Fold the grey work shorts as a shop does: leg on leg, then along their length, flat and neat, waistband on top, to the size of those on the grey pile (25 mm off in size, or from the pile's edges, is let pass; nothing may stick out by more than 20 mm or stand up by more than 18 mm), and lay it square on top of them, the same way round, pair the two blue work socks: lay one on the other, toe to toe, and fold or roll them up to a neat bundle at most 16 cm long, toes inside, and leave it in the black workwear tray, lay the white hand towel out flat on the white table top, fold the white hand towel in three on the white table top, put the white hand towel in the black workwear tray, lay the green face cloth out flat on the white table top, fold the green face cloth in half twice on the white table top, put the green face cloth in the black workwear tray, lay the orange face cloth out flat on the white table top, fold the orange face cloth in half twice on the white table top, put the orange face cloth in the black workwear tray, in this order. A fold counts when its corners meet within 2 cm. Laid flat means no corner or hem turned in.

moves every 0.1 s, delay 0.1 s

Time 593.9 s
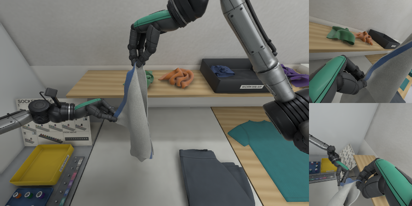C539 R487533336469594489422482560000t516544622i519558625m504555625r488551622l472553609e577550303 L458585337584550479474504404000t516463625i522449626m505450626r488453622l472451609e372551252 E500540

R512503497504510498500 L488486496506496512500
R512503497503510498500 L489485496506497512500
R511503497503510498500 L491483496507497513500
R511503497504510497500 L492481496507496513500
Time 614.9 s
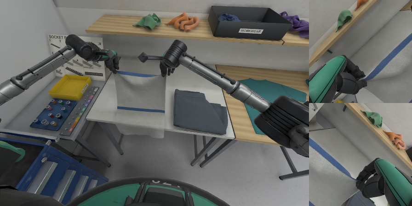C550 R509596378499599514497486599000t515544622i519558625m504556625r488551622l472552609e575562291 L448595386504599513469514406000t517462625i522449626m505451626r488453622l472451609e390559287 E508550

R500520500e497529500 L500520500e500525500
R500520500e497529500 L500521499e500525501
R500520500e497530500 L500520500e500524501
R500519500e497529500 L500519500e500524501
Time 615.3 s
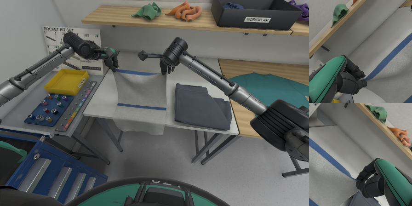C551 R508595376500599514497486599000t515545622i519558625m504556625r488551622l472552609e573566289 L448595384504599513469514406000t517462625i522449626m505451626r488453622l472451609e390560286 E508550

R500520500e497529500 L500519500e500524501
R500520499e496530500 L500520500e500524501
R500519499e496531500 L500520499e500525501
R500519500e495532500 L500519499e500526501
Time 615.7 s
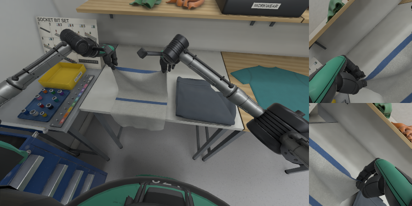C553 R508594373500599514497486599000t515545622i519558625m504556625r488551622l472552609e572569287 L447594382504599513469514406000t517462625i522449626m505451626r488453622l472451609e390561284 E508550

R500517500e494532500 L500516500e500526502
R500511500e493528501 L500511500e500522502
Re493519499 Le501514501
hold
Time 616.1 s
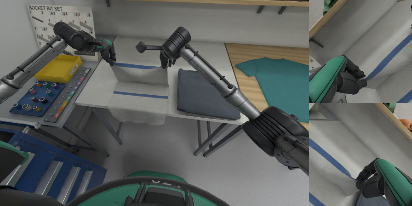C554 R508591370500599514497486599000t515545622i519558625m504556625r488551622l472552609e569573284 L447591379504599513469514406000t517462625i522448626m505451626r488453622l472451609e389562281 E508550

hold
hold
hold
hold
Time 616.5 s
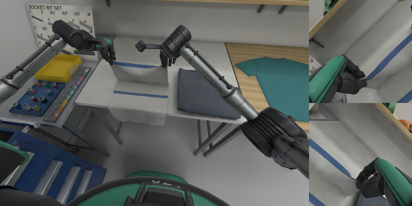C554 R507591370500599514497486599000t515545622i519558625m504556625r488551622l472552609e568575284 L447591379504599513469514406000t517462625i522448626m505451626r488453622l472451609e389564282 E508550

hold
B504501500
B510502500
B516504500
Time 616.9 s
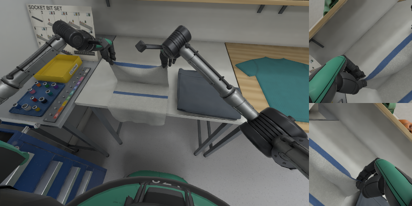C554 R508591371500599514497486599000t515545622i519558625m504556625r488551622l472552609e568575284 L447590379504599513469514406000t517462625i522448626m505451626r488453622l472451609e389564282 E508550

B522505500
B527506500
B531507500
B535508499
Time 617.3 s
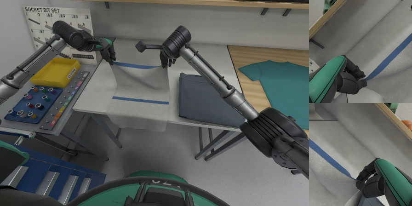C554 R508591370500599514497486599000t515545622i519558625m504556625r488551622l472552609e568575282 L447591379504599513469514406000t517462625i522448626m505451626r488453622l472451609e390564280 E508550

B537509499
B538509500
B538509500
B537508500
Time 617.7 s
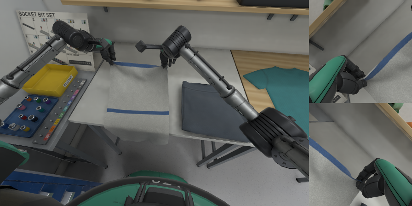C554 R508591370500599514497486599000t515545622i519558625m504556625r488551622l472552609e568575281 L447591379504599513469514406000t517462625i522448626m505451626r488453622l472451609e390564279 E508550

B534508499
L501499499 B530507499
B526506500
B521505500
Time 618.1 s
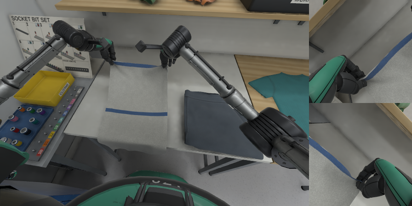C554 R508591370500599513497486599000t515545622i519558625m504556625r488551622l472552609e568575281 L447591379504599513469513406000t517462625i522448626m505451626r488453622l472451609e390564280 E508550

B515503500
B508502500
hold
hold
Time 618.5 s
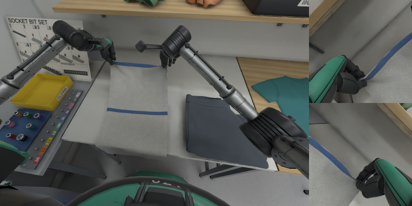C554 R507591370500599513497487599000t515545622i519558625m504556625r488551622l472552609e567575283 L447591379504599513469513406000t517462625i522448626m505451626r488453622l472451609e389564281 E508550

hold
hold
hold
hold
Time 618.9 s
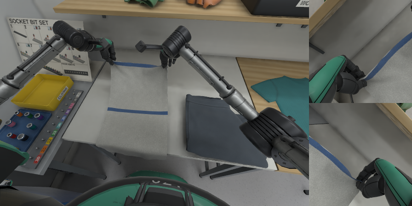C554 R508591370500599514497486599000t515545622i519558625m504556625r488551622l472552609e568575283 L447591379504599513469514406000t517462625i522448626m505451626r488453622l472451609e390564281 E508550

hold
hold
hold
R500505500e495509498 L500505500e501507500
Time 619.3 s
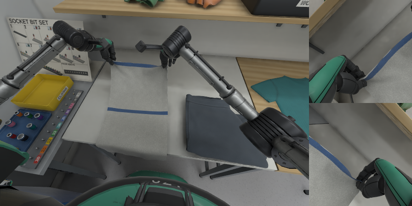C554 R508591370500599514497486599000t515545622i519558625m504556625r488551622l472552609e568575284 L447591379504599513469514406000t517462625i522448626m505451626r488453622l472451609e390564282 E508550

R500513500e490523497 L500513500e503518501
R500522500499500500500e489534497 L500522500499500500500e503527501
R500526501e489537497 L500527501e502531501
R500527501e489536497 L500527501e502530501
